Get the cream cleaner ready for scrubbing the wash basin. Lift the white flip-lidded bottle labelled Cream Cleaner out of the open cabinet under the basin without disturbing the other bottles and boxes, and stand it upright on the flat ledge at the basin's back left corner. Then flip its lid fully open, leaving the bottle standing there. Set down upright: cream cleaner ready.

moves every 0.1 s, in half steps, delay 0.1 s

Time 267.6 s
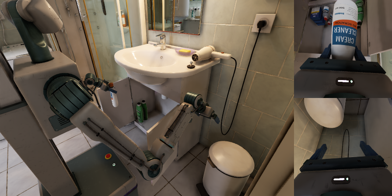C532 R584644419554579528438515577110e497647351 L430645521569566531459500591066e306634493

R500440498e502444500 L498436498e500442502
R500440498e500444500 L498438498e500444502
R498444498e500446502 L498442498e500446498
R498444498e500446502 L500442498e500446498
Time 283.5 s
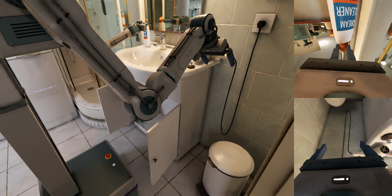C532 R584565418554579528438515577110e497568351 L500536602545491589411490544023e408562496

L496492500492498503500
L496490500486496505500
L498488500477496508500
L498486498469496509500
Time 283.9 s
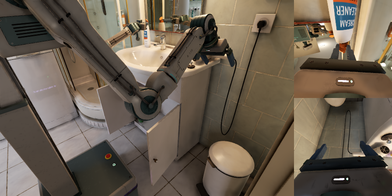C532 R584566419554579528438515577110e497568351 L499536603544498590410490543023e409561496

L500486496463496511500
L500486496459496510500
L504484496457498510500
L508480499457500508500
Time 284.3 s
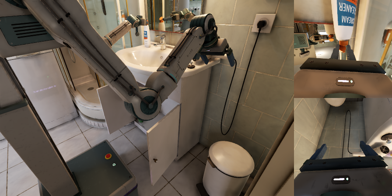C532 R584565419554579528438515577110e497568351 L500534602541520589410495543023e413557499

L521476508465500505500
L535472517476500502500
L542478522492500499500
L540484522504500496500
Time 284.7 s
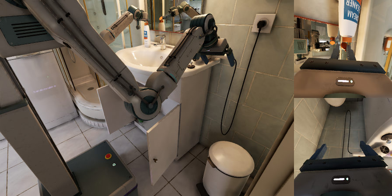C532 R584565419554579528438515577110e497568351 L505530605540535585410500543023e420548504

L534492519
L529494517
L517496510500500500500
hold
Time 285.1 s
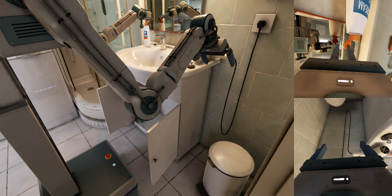C532 R584566419554579528438515577110e497568351 L510529607541532586410500543023e424544505

hold
L498498500
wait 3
L489486483
L479474464498502500514
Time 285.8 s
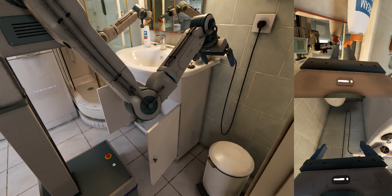C532 R584566419554579528438515577110e497568351 L511529608541533585410500543023e424544505

L465464445492508505500
L453458436485514509531
L445458435479520514500
L443462437474524518518
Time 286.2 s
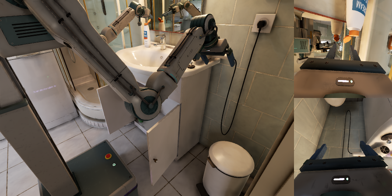C532 R584566419554579528438515577110e497568351 L505524599543538582412499547054e421548504

L443464439472526520500
L445468439472526520513
L447468443472526518500
L450470448474524518507
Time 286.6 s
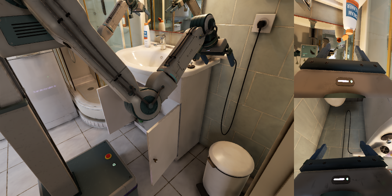C532 R584566419554579528438515577110e497568351 L496518589549555568419499559083e416547509

L457476458479518514500
L467480467485514511500
L480488480
L489492489496504504500
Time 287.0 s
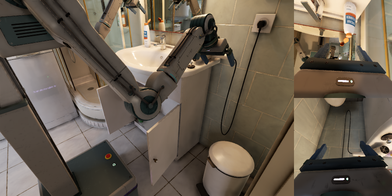C532 R584565419554579528438515577110e497568351 L490515582551565556426500567090e414545513

L494496495498502502500
hold
hold
hold
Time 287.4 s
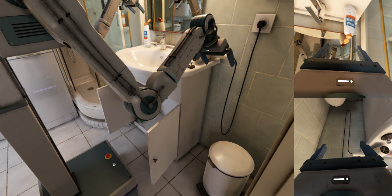C532 R584566419554579528438515577110e497568351 L489514581551567554427500568090e414544513

hold
hold
hold
hold
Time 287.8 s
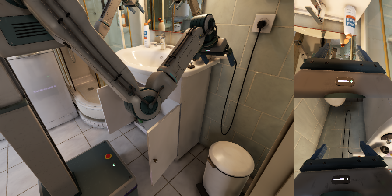C532 R584565419554579528438515577110e497568351 L489514582551567554427500568090e414544513

hold
hold
hold
hold
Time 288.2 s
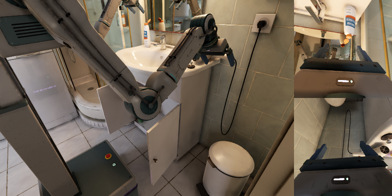C532 R584566419554579528438515577110e497568351 L489514582551567554427500568090e414544513

done
